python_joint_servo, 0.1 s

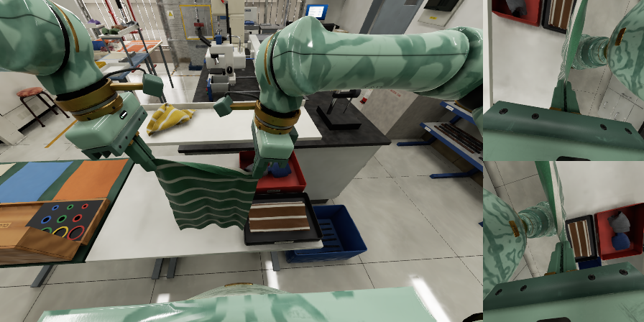R joints 107 29 -88 120 138 -100 33, 329 -50 412, -3 14 -99, 100 0 -3, 2. L joints 134 50 -113 126 147 -89 4, 334 169 444, -2 -17 -98, -100 0 2, 2. Torso joints 451. Base. Head -3 48. Camera 112 -4 687, 67 -3 -74, -5 -100 0
right.servo_j([1.872, 0.507, -1.539, 2.102, 2.403, -1.746, 0.568])
right.gripper.move(0.002)
left.servo_j([2.333, 0.878, -1.970, 2.202, 2.569, -1.555, 0.078])
left.gripper.move(0.002)
torso.move(0.451)
base.move(0.000, 0.000, 0.000)
head.move(-0.051, 0.836)

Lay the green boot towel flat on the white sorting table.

right.servo_j([1.855, 0.458, -1.548, 2.108, 2.408, -1.715, 0.599])
right.gripper.move(0.000)
left.servo_j([2.361, 0.939, -2.020, 2.249, 2.606, -1.575, 0.059])
left.gripper.move(0.000)
head.move(-0.054, 0.838)
